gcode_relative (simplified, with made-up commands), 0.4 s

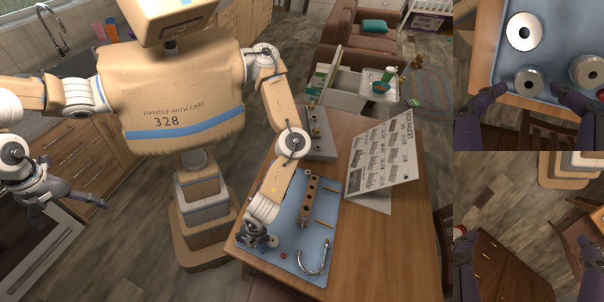R 296 -339 1163, 0 0 -100, 0 100 0, 126, tips 0 -74 146, 0 74 147. L 393 120 792, -1 0 -100, 40 91 0, 55, tips 0 36 146, 0 -36 147. Base. Camera 639 -44 1663, -62 19 -76, 32 95 -2

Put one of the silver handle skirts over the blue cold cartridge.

T2 G91 G1 X0.0 Y-0.7 Z-14.0 A0.0 B0.0 C0.0 S55.6
